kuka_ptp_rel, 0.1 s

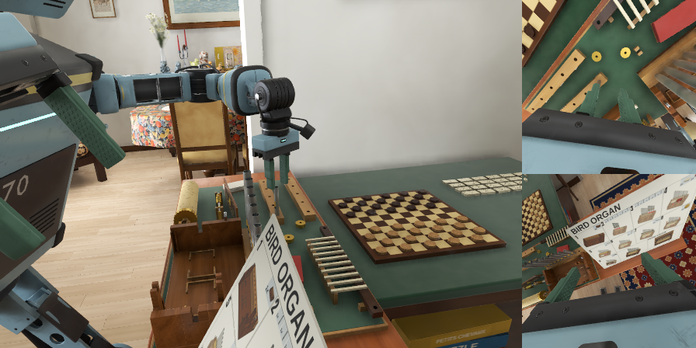R joints 131 74 -65 134 -83 95 -118, 402 -294 365, 49 11 -86, 3 -99 -11, 110. L joints 114 45 -89 97 -92 89 7, 532 247 144, 1 0 -100, -70 -72 0, 34. Torso joints 414. Base. Camera 561 -511 453, -8 93 -36, 100 7 -5

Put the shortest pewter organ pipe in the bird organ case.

R: PTP_REL {A1 -0.03, A2 0.04, A3 -0.01, A4 -0.04, A5 -0.02, A6 -0.03, A7 -0.07}
L: PTP_REL {A1 -0.33, A2 1.25, A3 0.03, A4 0.11, A5 -0.21, A6 -0.22, A7 -1.13}
